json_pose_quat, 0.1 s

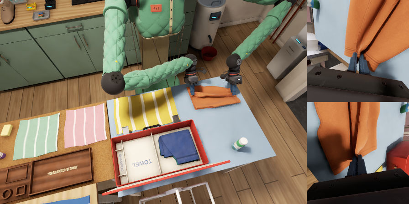R 572 101 849, 61 0 -79, 79 0 61, 4. L 637 358 848, 61 0 -79, -79 0 -61, 8. Base. Camera 1119 -261 1836, -48 9 -87, 23 97 -3
{"right": {"position": [0.572, 0.101, 0.849], "rotation": [0.230, 0.667, 0.670, 0.229], "gripper": 0.004}, "left": {"position": [0.637, 0.358, 0.848], "rotation": [0.229, -0.667, 0.671, -0.230], "gripper": 0.008}, "base": [0.000, 0.000, 0.000]}

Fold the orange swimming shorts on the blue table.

{"right": {"position": [0.573, 0.101, 0.850], "gripper": 0.019}, "left": {"position": [0.638, 0.359, 0.848], "gripper": 0.026}}
